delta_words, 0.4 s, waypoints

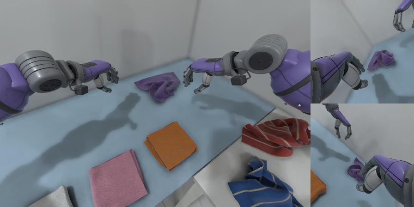R 134 301 378, -15 97 16, -69 -22 69, 26, tips 15 26 124, 21 68 125, 4 68 125, -12 68 121. L -163 304 392, 15 94 32, -39 35 -85, 26, tips 15 -26 124, 21 -67 125, 4 -67 125, -12 -67 121. Base. Head -6 46. Camera 1272, 0 72 70, 100 0 0

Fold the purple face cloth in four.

R left 32 down 10 near 1 tipaway 1 cw 13 tipleft 2 open 1t500500500i500501500m500500500r500500500 L left 4 down 15 away 57 tipaway 5 ccw 2 tipright 1 close 1t500501500i500499500m500500500r500499500 B500500500 E500500
